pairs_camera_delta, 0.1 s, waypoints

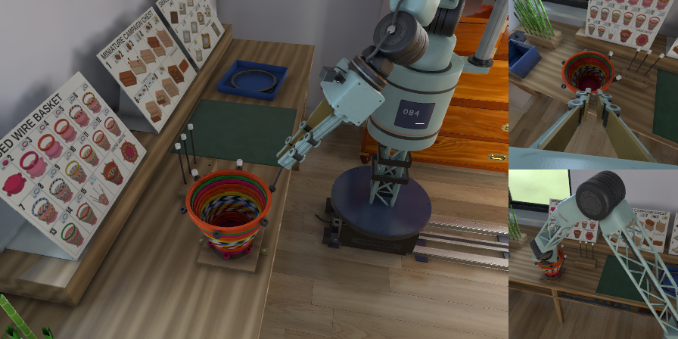R 80 -32 918, -62 66 42, -8 -58 81, 13. Base. Camera 859, 0 -75 -66

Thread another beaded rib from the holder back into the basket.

position x=-13 y=+30 z=+22 rotation rx=+0.1 ry=+0.1 rz=+0.2 grip=-13 | base forward=+0 left=+0 turn_left=+0.0
